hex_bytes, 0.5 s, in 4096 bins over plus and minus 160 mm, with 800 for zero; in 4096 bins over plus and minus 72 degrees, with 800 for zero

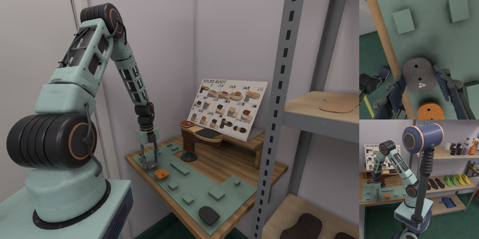R -165 461 710, 0 100 1, 78 -1 63, 57. Base. Camera 1284, -1 32 95, 100 4 0

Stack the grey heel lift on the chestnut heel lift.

800800800800800800A91800800800
